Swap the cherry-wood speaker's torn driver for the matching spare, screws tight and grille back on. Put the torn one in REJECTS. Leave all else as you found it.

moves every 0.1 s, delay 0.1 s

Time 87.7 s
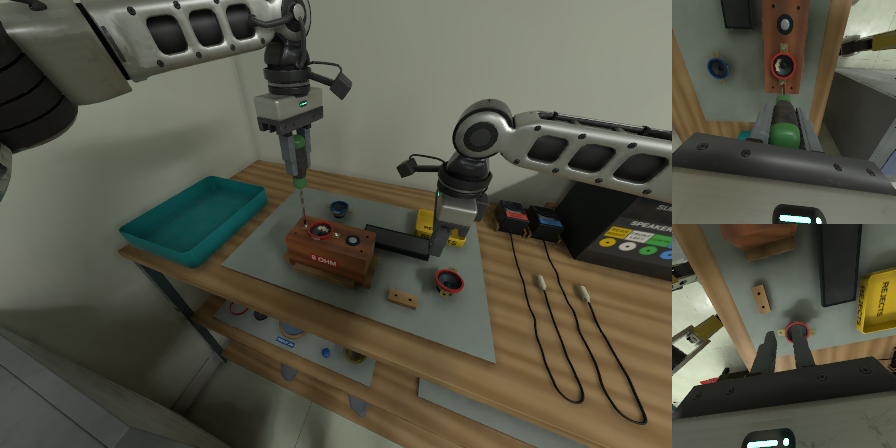C540 R547578328501600500536499593023e607528288 L481550352500600500438500421029e430507303 E500540

L499501500500555501500
L500506500500534500500
L500509500500509500500
L500507500500478500500
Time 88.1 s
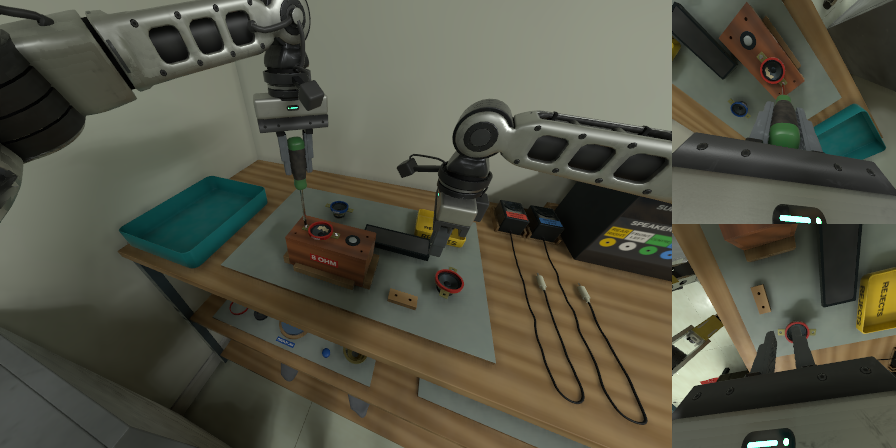C540 R547578327501600500536499593023e607528288 L481551352500600501404500473029e429509303 E500540

L500507500499452500500
L500506501499441500500e501495498
L501505500499439501500e504493498
L501505500499439501500e503495498
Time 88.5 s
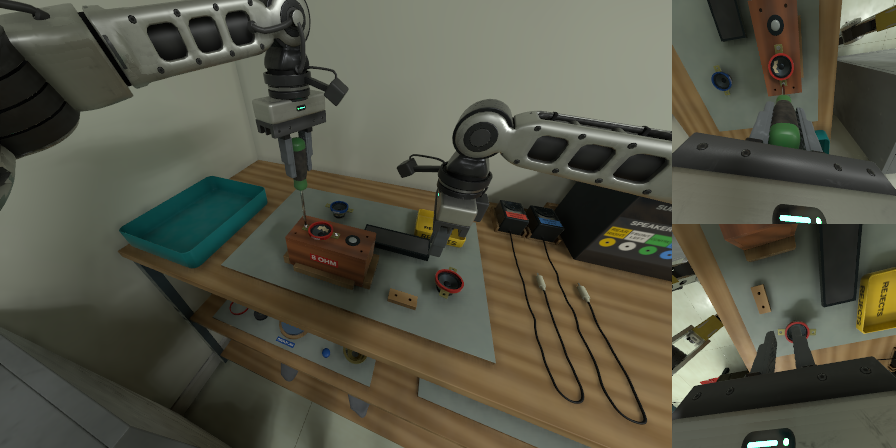C540 R547578328501600501536499593023e607528288 L481551352500600501433501426029e429508303 E500540

L500505500499439501500e503496499
L499505500498439500500e502496499
L499505500498439500500
L500505500498439501500
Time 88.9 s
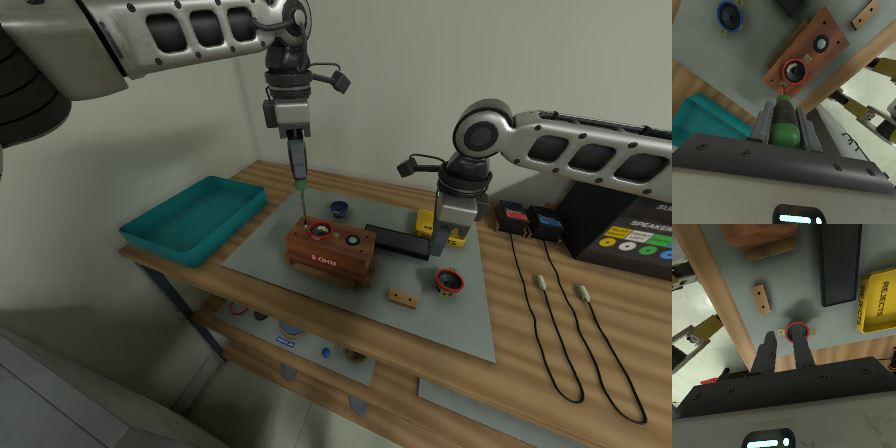C540 R547578328501600501536499593023e607528288 L482551352500600501527501404029e430505302 E500540

L500505500498439501500
L500505500498439500500
L499505500498439500500
L499505499498440500500
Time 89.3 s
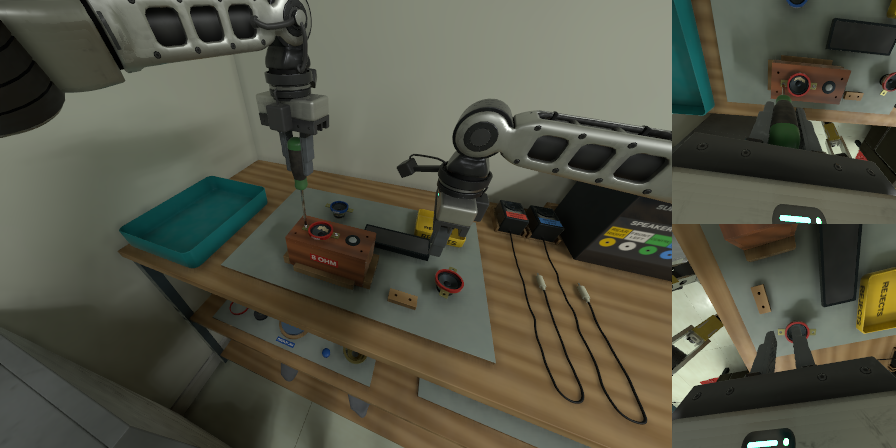C540 R547578328501600501536499593023e607528288 L482551353500600501592500461029e431503301 E500540

L500505499498439500500e503493497
L500505499498439499500e503492497
L500505499498439499500e502493497
L500505499498439499500e502494497
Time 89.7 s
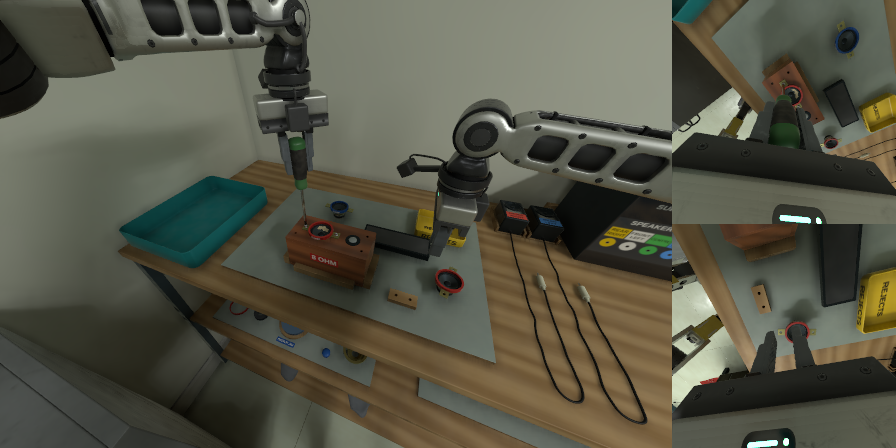C540 R547578328501600500536499593023e607528288 L481551353500600501588499548029e432500300 E500540

L500505499498439499500e502494497
L500505499499439499500e503493497
L501505499499439499500e503493496
L501505499499440499500e504493496
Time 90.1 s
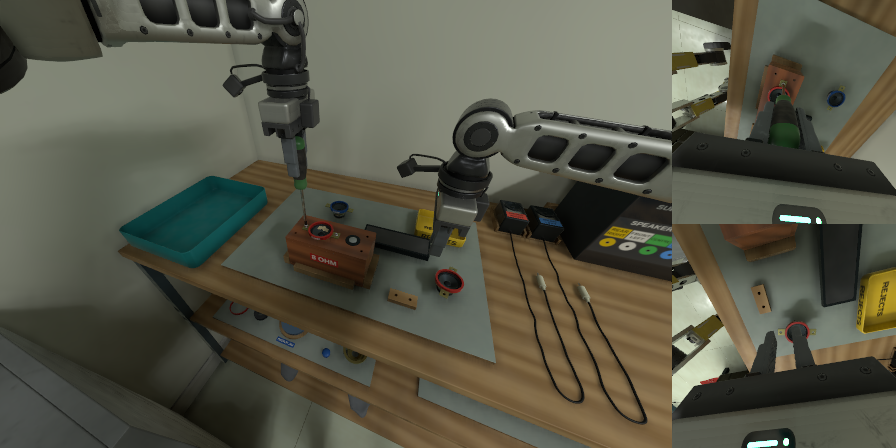C540 R547578328501600500536499593023e607527288 L481551353500600501517499599029e433496298 E500540

L501505499499444499500e504492496
L501505500499464499500
L501505500499486500500
hold
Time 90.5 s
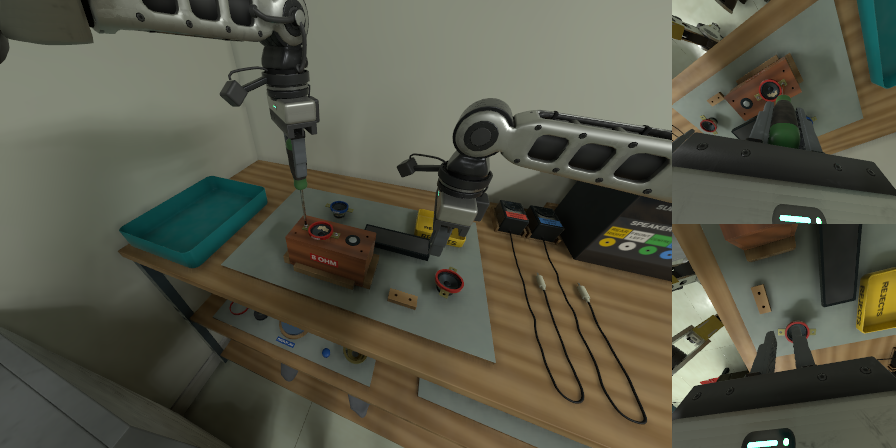C540 R547578328501600501536499593023e607528288 L481551352500600501455499589029e435493297 E500540

hold
L500500500
L500495500500501499500
L501490500500510499500
L503487499500523500500
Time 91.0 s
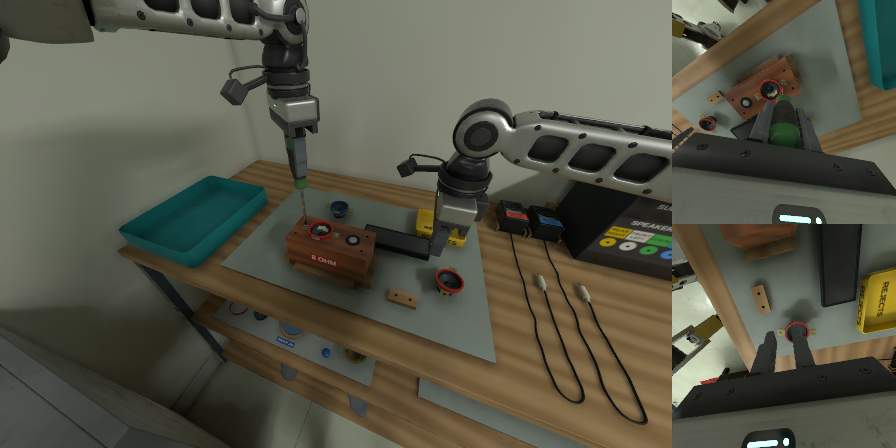C540 R547578327501600500536499593023e607527288 L481550352500600501455500589029e435492296 E500540

L505491498500537500500
L506497498500547500500
L506500498500552500500
L506500498501553500500
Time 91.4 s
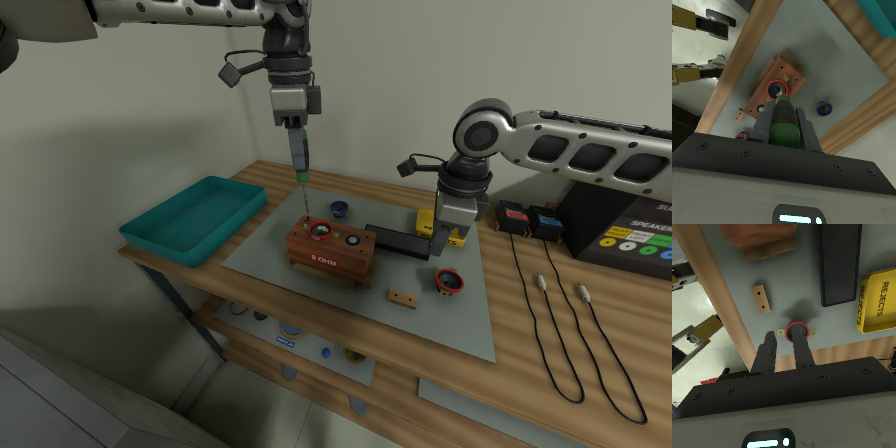C540 R547578327501600500536499593023e607527288 L482547352501600500495500600029e435494297 E500540

L506500498501553500500
L506500497500553500500
L506500497500553500500
L506500498501553500500
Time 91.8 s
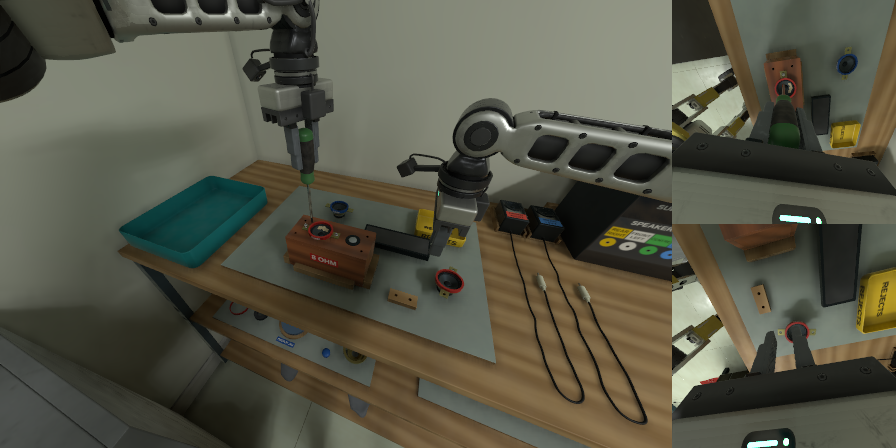C540 R547578328501600500536499593023e607527288 L485547351501600499575500567029e435497299 E500540

L506500498501553500500e503504503
L506500498500553500500e504503502
L506499497500553500500
L506500497500553500500
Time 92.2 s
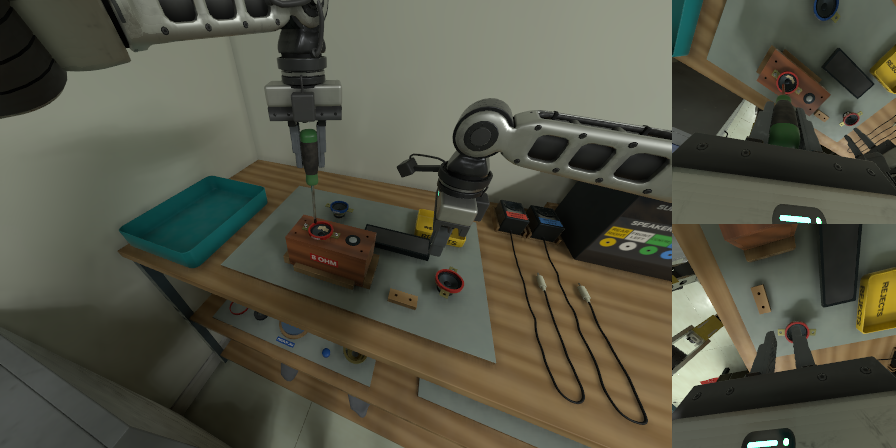C540 R547578327501600500536499593023e607527288 L488547350500600499600500493029e436499300 E500540

L505500498500553500500
L505500498500553500500
L506500498501553500500
L506500498501553500500
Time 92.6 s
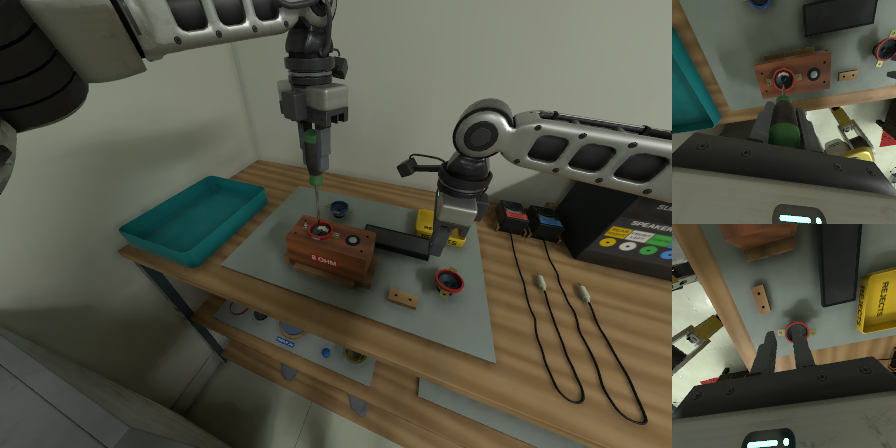C540 R547578327501600500536499593023e607528288 L490547349500600499565499424029e437502302 E500540

L506500498500553500500
L506500498500553500500
L506499498500553500500
L506500497500554500500
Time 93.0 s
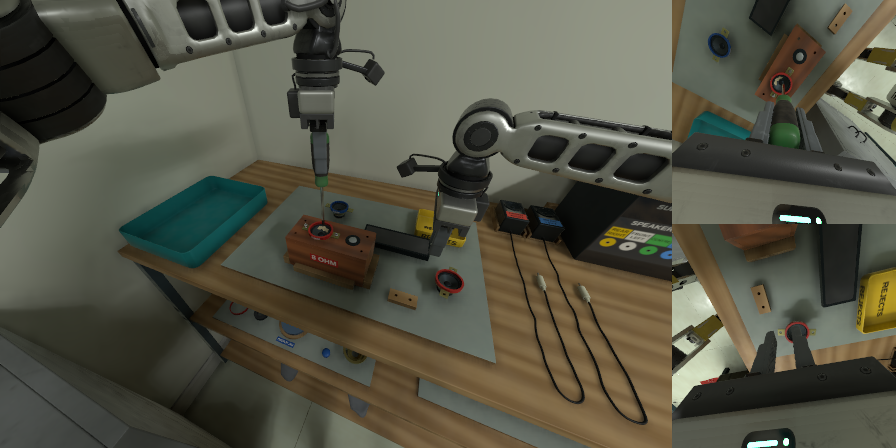C540 R547578327501600500536499593023e607528288 L493547348499600500490500400029e438505303 E500540

L506500498500553500500e504501501
L506500498500553500500
L506499498500553500500
L506500497500553500500
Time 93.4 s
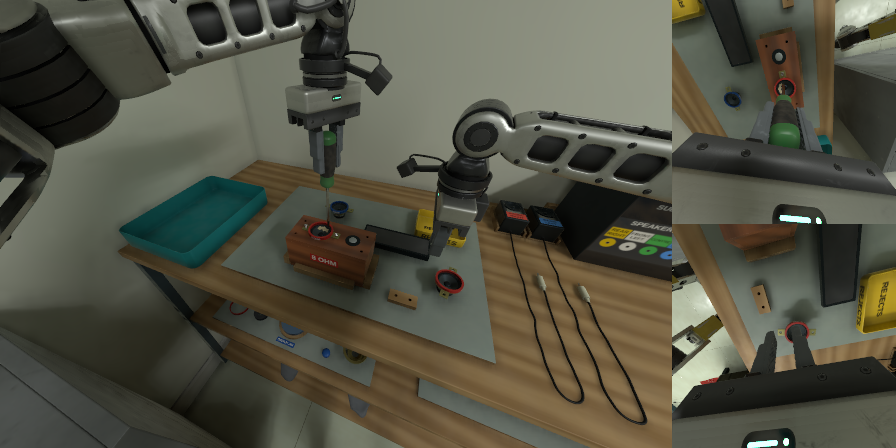C540 R547578328501600500536499593023e607528288 L495547347499600500422500438029e440506304 E500540

L506500498501553500500
L506500498501552500500
L505501498500542500500
L503503498500530500500
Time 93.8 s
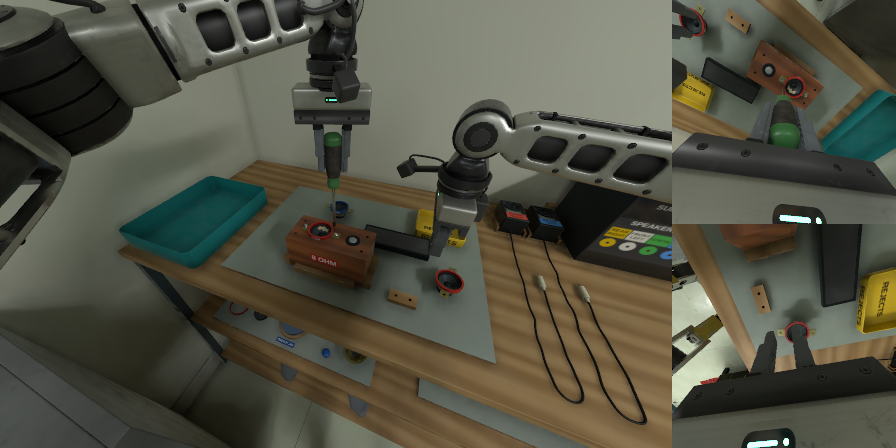C540 R547578327501600500536499593023e607528288 L498547346500600501400500502029e441508304 E500540

L502505500500516500500
L500506500
L500505500500501500500
hold
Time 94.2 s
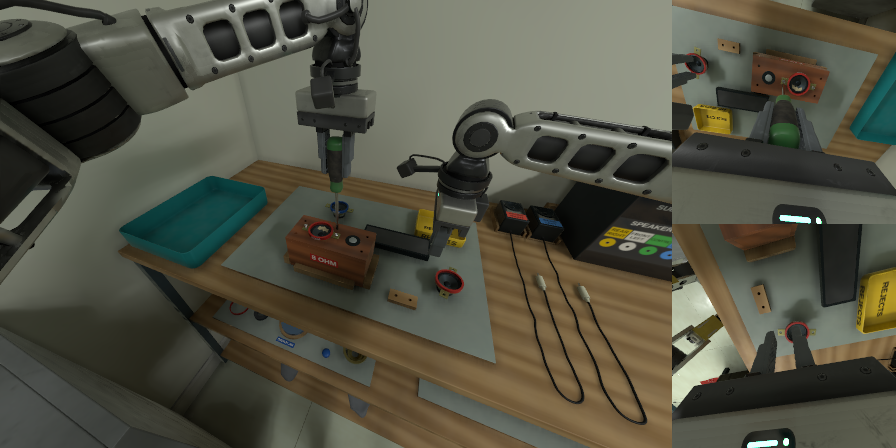C540 R547578327501600500536499593023e607528288 L499549346500600501408500539029e442510305 E500540

hold
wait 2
L499502499
L498505498
L499505498
